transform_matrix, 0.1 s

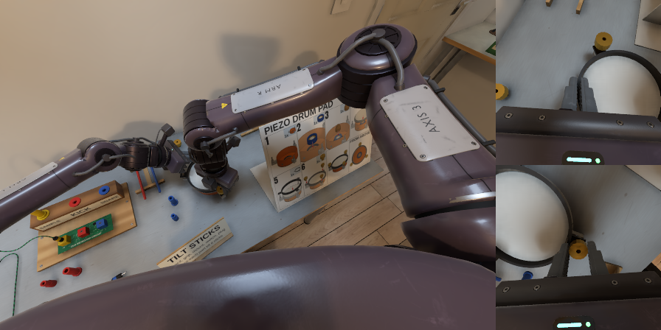R 396 36 875, 1 -1 -100, -61 -79 0, 27. L 533 116 867, 38 -60 -70, -84 -54 0, 4. Base. Camera 125 -8 1426, 53 -8 -85, -14 -99 0
right matrix: 0.795 -0.607 0.005 0.396 -0.607 -0.795 -0.008 0.036 0.009 0.003 -1.000 0.875; gripper: 0.027
left matrix: 0.381 -0.841 0.385 0.533 -0.592 -0.542 -0.597 0.116 0.710 0.000 -0.704 0.867; gripper: 0.004
base: 0.000 0.000 0.000

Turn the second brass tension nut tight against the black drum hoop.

right matrix: 0.456 -0.890 0.004 0.395 -0.890 -0.456 -0.002 0.037 0.004 -0.002 -1.000 0.876; gripper: 0.019
left matrix: 0.382 -0.839 0.387 0.534 -0.592 -0.544 -0.594 0.117 0.710 -0.002 -0.705 0.867; gripper: 0.000
